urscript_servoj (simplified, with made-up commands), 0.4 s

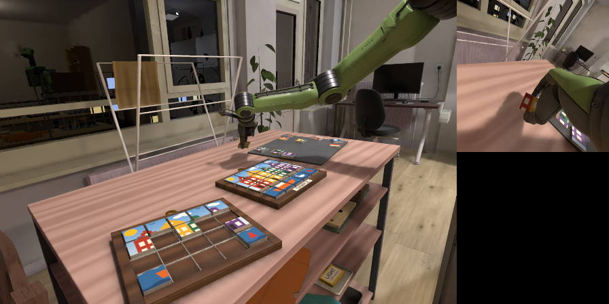R joints 14 48 63 -93 108, 361 -672 65, -1 -20 -98, -57 -81 17, 25, tips 15 19 124, 15 73 125, 7 44 63, -10 42 56. Torso joints 811. Base. Camera 750 285 335, -30 -91 -29, -94 33 -5
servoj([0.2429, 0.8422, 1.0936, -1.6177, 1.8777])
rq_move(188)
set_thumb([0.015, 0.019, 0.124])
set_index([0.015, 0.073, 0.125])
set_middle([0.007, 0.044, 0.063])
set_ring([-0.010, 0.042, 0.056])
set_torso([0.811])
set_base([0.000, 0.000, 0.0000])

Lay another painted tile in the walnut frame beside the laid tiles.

servoj([0.2427, 0.8414, 1.0947, -1.6171, 1.8788])
rq_move(228)
set_thumb([0.015, 0.030, 0.122])
set_index([0.016, 0.062, 0.123])
set_base([0.000, 0.000, 0.2543])
